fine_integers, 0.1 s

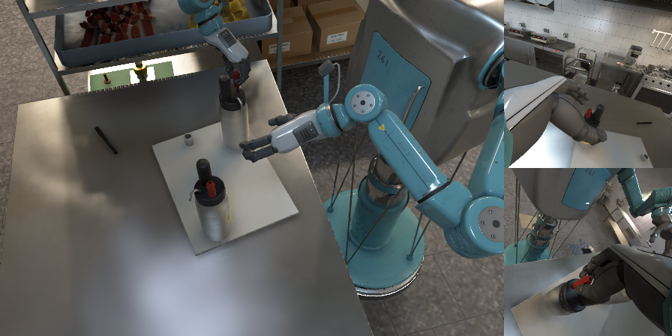R 410 -257 1088, 0 1 -100, -33 94 1, 11, tips 15 31 124, 23 57 125, 6 56 125. L 494 34 1202, 29 -73 -62, -93 -36 0, 70, tips 15 -4 124, 21 -89 125, 4 -89 125. Base. Camera 758 554 1888, -25 -53 -81, -89 46 -3
40966,-25657,108791,-5226,30931,144,1066,1499,3074,12415,2349,5681,12506,623,5599,12520,49393,3357,120152,20226,-13831,9857,7000,1495,-417,12430,2087,-8919,12547,432,-8913,12495,0,0,0

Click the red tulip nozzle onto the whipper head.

40979,-25426,108191,-5206,30811,178,0,1506,3821,12214,2277,5362,12401,608,5159,12331,49406,3379,120164,20225,-13832,9859,7045,1502,-437,12433,2083,-8939,12545,435,-8933,12497,-6,-20,0
